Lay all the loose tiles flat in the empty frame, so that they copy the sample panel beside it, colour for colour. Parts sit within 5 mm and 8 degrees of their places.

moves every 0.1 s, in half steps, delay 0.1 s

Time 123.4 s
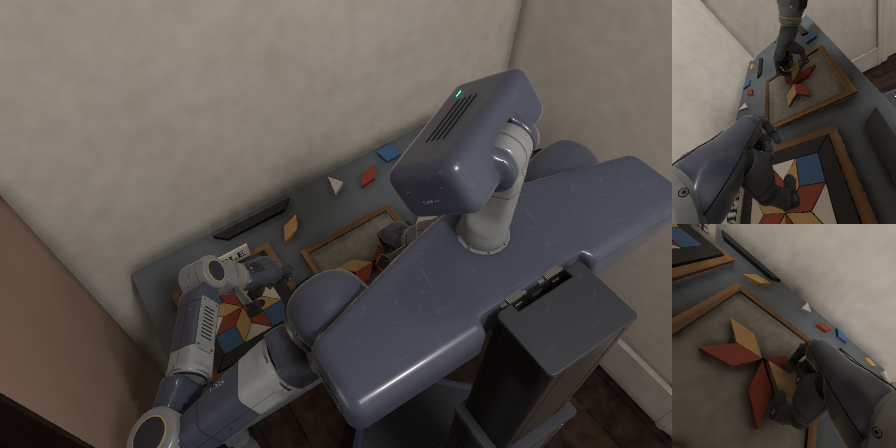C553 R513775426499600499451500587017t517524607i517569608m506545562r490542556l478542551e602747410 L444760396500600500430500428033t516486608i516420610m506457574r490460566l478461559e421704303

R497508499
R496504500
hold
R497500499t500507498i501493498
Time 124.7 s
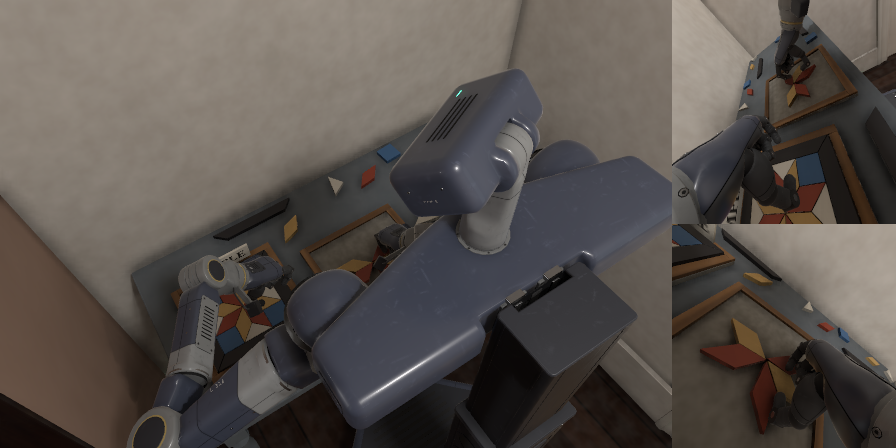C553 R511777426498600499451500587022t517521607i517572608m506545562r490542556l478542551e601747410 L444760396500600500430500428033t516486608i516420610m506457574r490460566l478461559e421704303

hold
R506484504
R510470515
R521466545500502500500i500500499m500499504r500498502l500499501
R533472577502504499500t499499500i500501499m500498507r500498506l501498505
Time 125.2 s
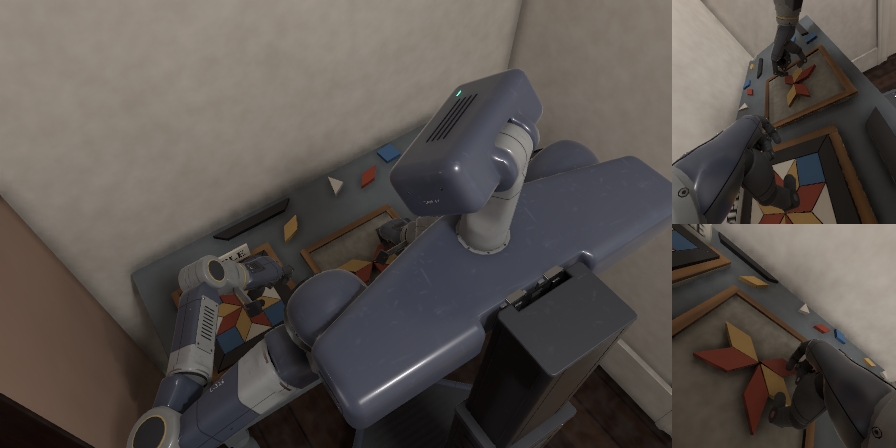C553 R513773429498600499452500587022t517521607i516573609m506545562r490542556l478542551e601747410 L444760396501600500430500428033t516486608i516420610m506457574r490460566l478461559e421704303

R544484601502504499500m500499509r500500505l500498504
R547494610500506500500r500500504l501498506e527486498
R549498614500508500500m500501505
R549500614500506500500m500500503r500500502l501499504
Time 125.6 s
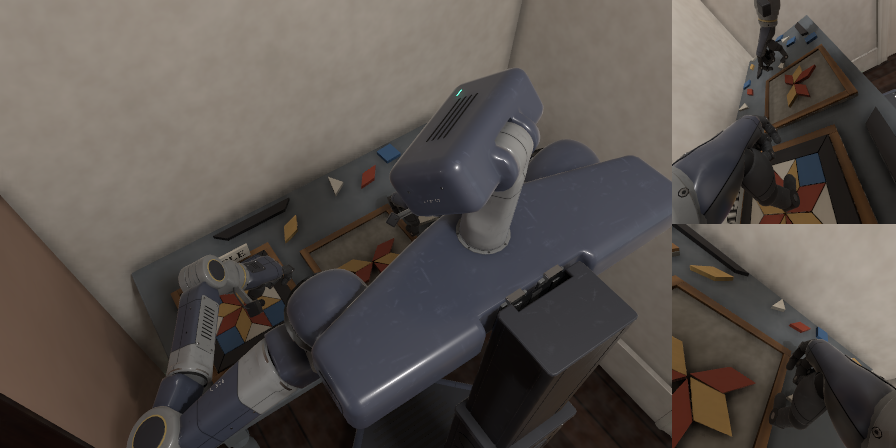C553 R522770451499600499455500589023t516521607i516574608m506543572r490541562l478539556e606745410 L444760396500600500430500428033t516486608i516420610m506457574r490460566l478461559e421703303

R549500614502506499500r500500502
R550498616503508501500r500500502
R549498614503508501500r500500502e516472543
R549498614502508499500r500500502e515466552
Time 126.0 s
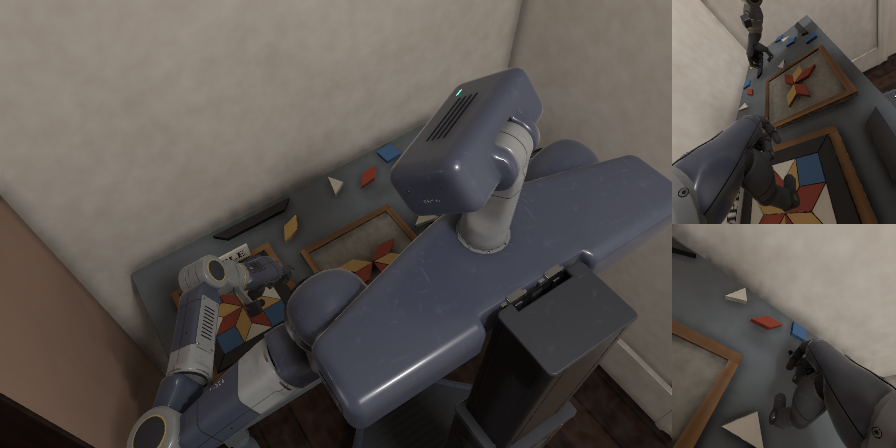C553 R532770477499600499460500592023t516520607i516574608m506543574r490541564l479539559e609741415 L444760396500600500430500428033t516486608i516420610m506457574r490460566l478461559e421703303

R549498614502508499500e511466552
R549500614502506499500r500499501e506466551
R548500612502506499500e502464551
R548500612502508499500e496460553
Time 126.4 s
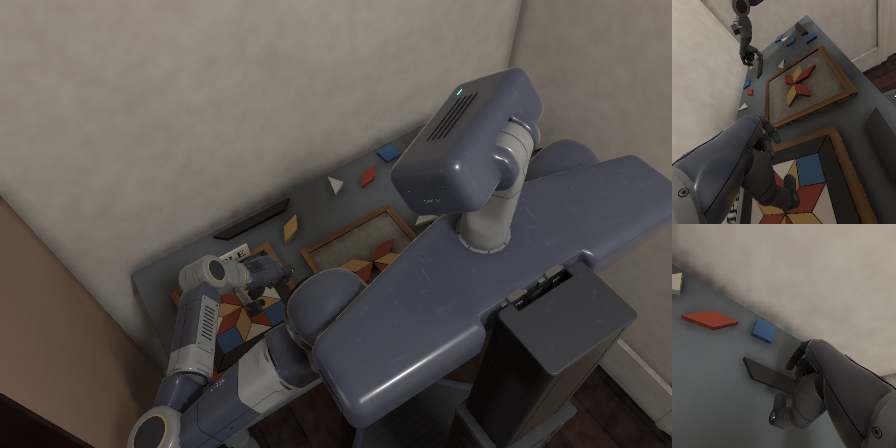C553 R543770502500600499464501593023t516520607i516574608m506543574r490540566l479539559e611734427 L444760396500600500430500428033t516486608i516420610m506457574r490460566l478461559e421703303

R547500610e490460553
R546502607502506499500e485462551
R540506592e480468544
R533512571502504499500e478476534
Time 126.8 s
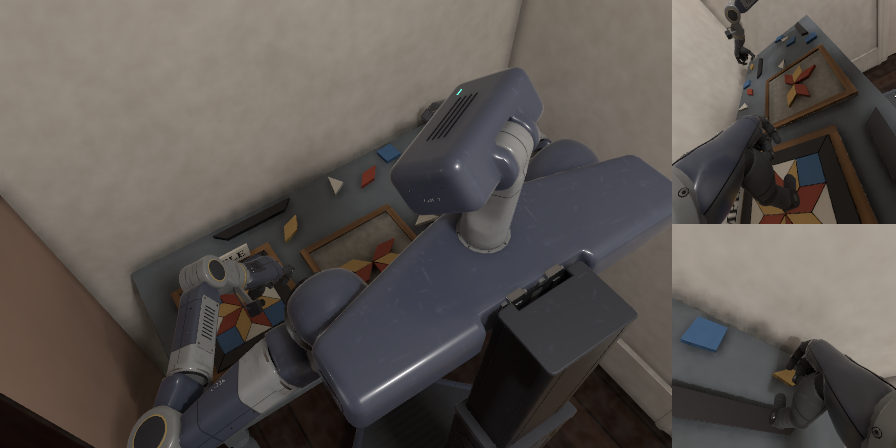C553 R552770527500600499469501595023t516520607i516574608m506543574r490540566l479539559e609725438 L444760397500600500430500428033t516486608i516420610m506457574r490460566l478461559e421703303

R521518545e481486522
R513522523502502499500
R507514508
hold
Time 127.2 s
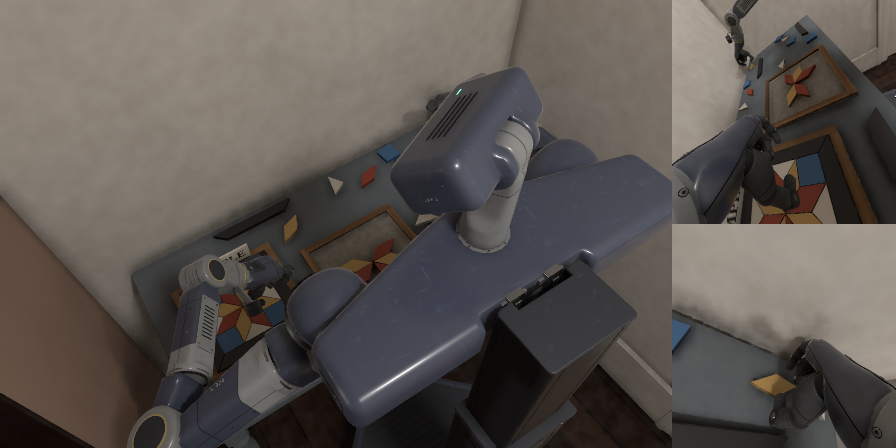C553 R556774536500600500470500595023t516520607i516574608m506543574r490540566l479539559e605721444 L444760397500600500430500428033t516486608i516420610m506457574r490460566l478461559e421703303

R499500498
hold
hold
hold
hold
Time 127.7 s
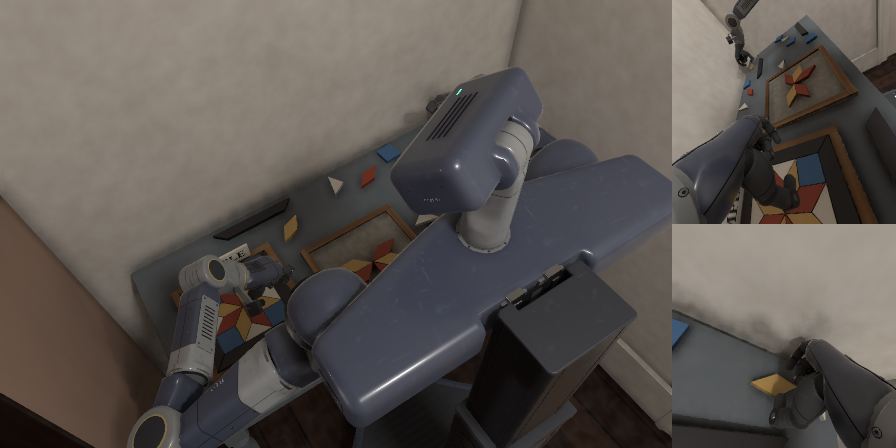C553 R556774536500600500470500595023t516520607i516574608m506543574r490540566l479539559e605721444 L444760396500600500430500428033t516486608i516420610m506457574r490460566l478461559e421703303

hold
hold
R500498496
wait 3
R499510498
R497522499
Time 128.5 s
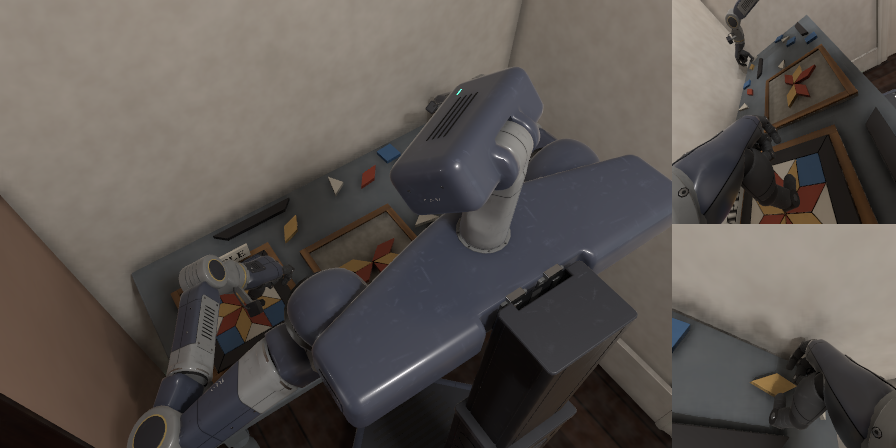C553 R556774536500600500470500595023t516520607i516574608m506543574r490540566l479539559e605721444 L444760396500600500430500428033t516486608i516420610m506457574r490460566l478461559e421703303

R497526499
R500520500
R500514500
R499510498t500501500i500499500
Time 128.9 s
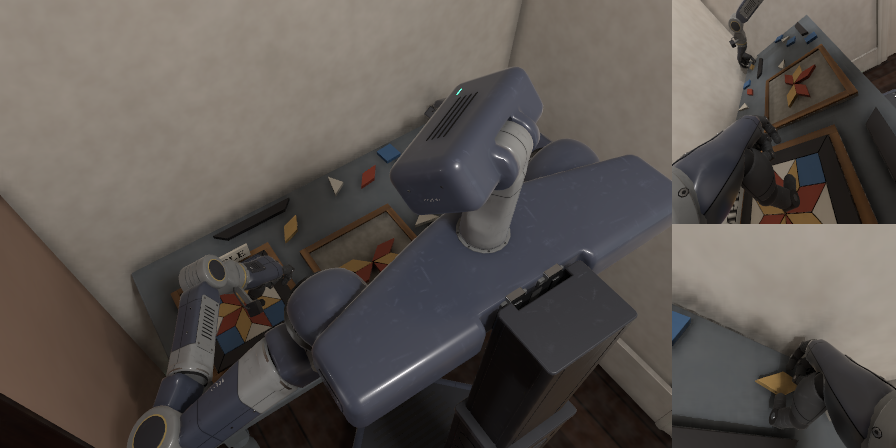C553 R556779536500600500470500595023t516520607i516574608m506543574r490540566l479539559e604723443 L444760397500600500430500428033t516486608i516420610m506457574r490460566l478461559e421703303

R499506498t501503499i501497499
R501502497t501502500i501498500
Rt500503499i500497499
Rt500502500i500497500
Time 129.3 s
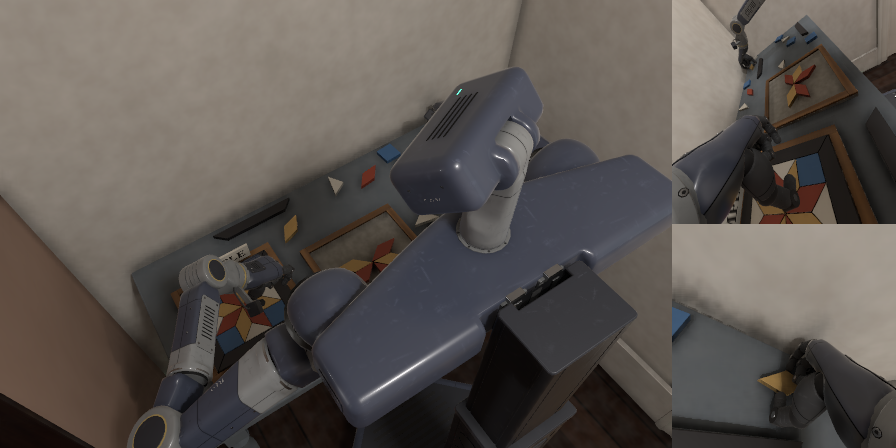C553 R556781536500600500470500595020t517522606i517572607m506543574r490540566l479539559e603724443 L444760396500600500430500428033t516486608i516420610m506457574r490460566l478461559e421703303

Rt500503500i500495500
Rt501503500
Rt500499500i500499500
Rt500502499i500497499m500500499r500500499l500501499
Rm500500497r500500497l500501498
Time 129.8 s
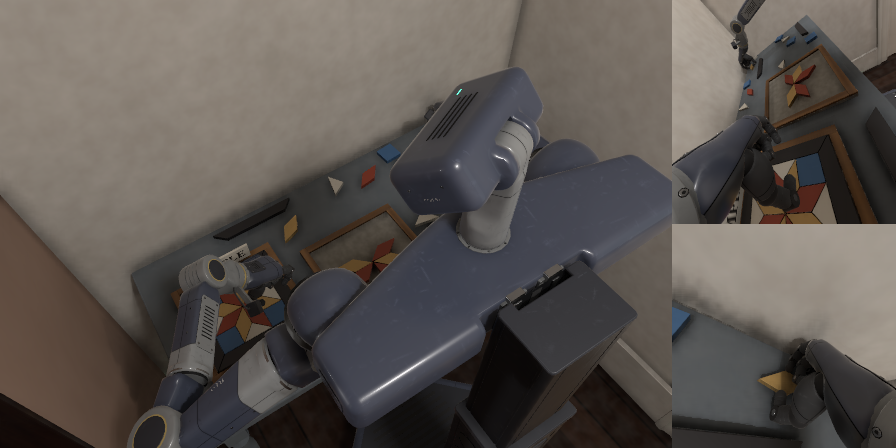C553 R556781536500600500470500595018t517524607i517569608m506543574r490540566l479539559e603724443 L444760396500600500430500428033t516486608i516420610m506457574r490460566l478461559e421703303

Rt501504499i501496499l501500497
R499496498t501504499i501496499m500500497r500500497l501500497
R499490498t501505498i501495498m500500497r500501497
R500482500t500506498i501494498m500500497l500501498
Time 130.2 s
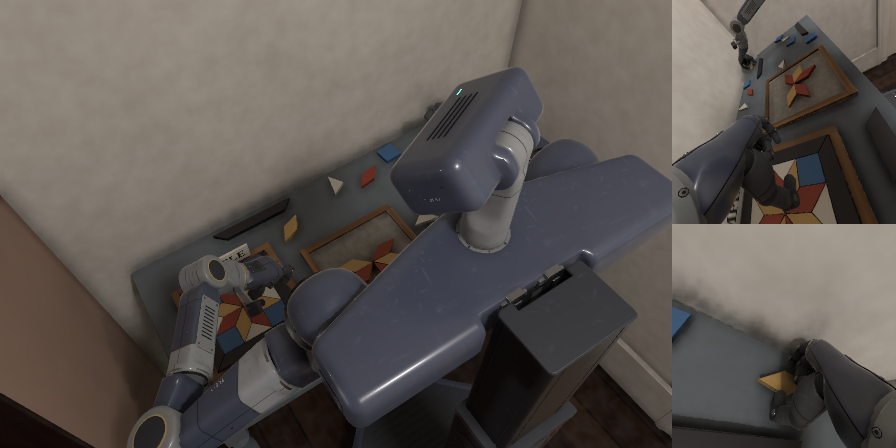C553 R556781536500600500470500595017t517524606i517569608m506543571r490540563l479539556e603724443 L444760396500600500430500428033t516486608i516420610m506457574r490460566l478461559e421703303

R502478499t500507498i501493498m500500497r500501498l500501498
Ri501493497m500500497r500501497l500501498
R501494497
Rt500509497i501491496m500500497r500501497l500501498
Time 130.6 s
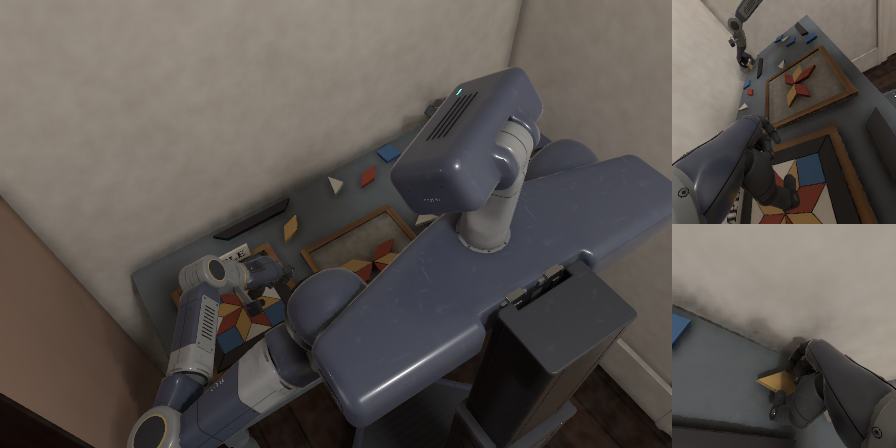C553 R556778536500600500470500595017t517524607i517569608m506543567r490541559l479541554e604723443 L444760396500600500430500428033t516486608i516420610m506457574r490460566l478461559e421703303

hold
R501494497500498500500
R497480493500496500500m500501498r500501498l500500499
R491466482501494502500
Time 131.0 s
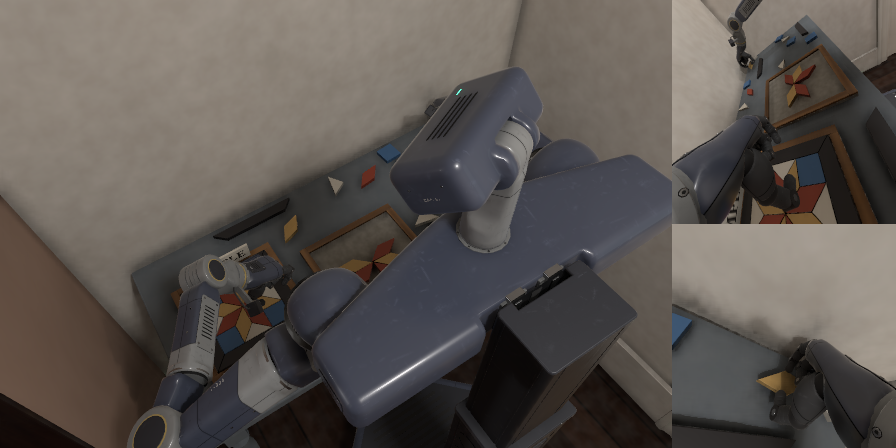C553 R556777536500600500469500595017t517524607i517569608m506543564r490542557l478541552e604723443 L444760397500600500430500428033t516486608i516420610m506457574r490460566l478461559e421703303

R477464455500488500500e523500487
R459470425500482500500e526508478
R445482405500478500500e522520466
R440494396498474501500e515528465
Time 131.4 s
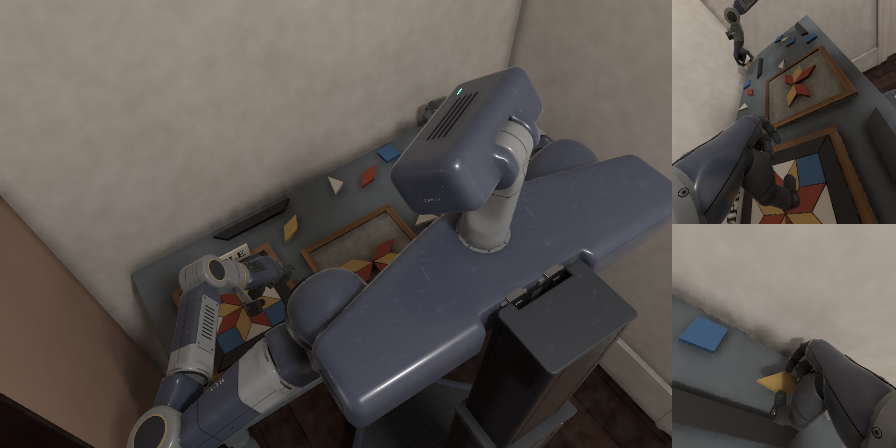C553 R549770524500600501460499591017t517524607i517569608m506544563r490543556l478541551e609723440 L444760397500600500430500428033t516486608i516420610m506457574r490460566l478461559e421703303

R439498393498470501500e511526466
R439500393498468501500e508522469
R439500395498466501500e505520473
R439500395498464501500e501518478
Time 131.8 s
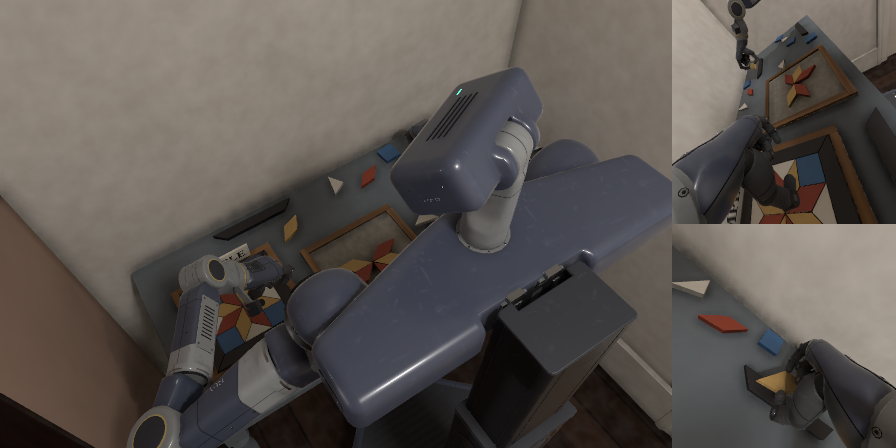C553 R535770501500600500440500580017t517524607i517569608m506544563r490543556l478541551e612729432 L444760396500600500430500428033t516486608i516420610m506457574r490460566l478461559e421703303

R439498395498464501500e498514484
R439500395498466501500e495512487
R439500395500466500500e491512493
R439500395500466500500e487510499
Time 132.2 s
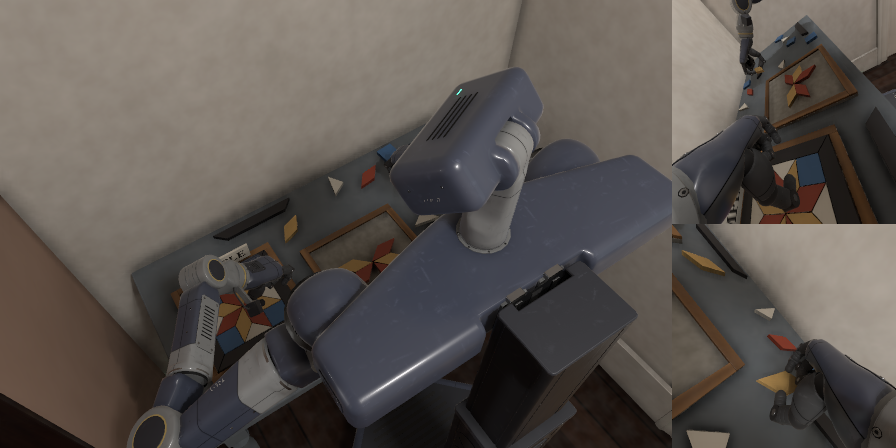C553 R522770478499600500421500562017t517524607i517569608m506544563r490543556l478541551e611733427 L444760396500600500430500428033t516486608i516420610m506457574r490460566l478461559e421703303

R439498395498468501500e482510503
R441498394498470501500e475510507
R442500396498472501500
R444502401498474501500
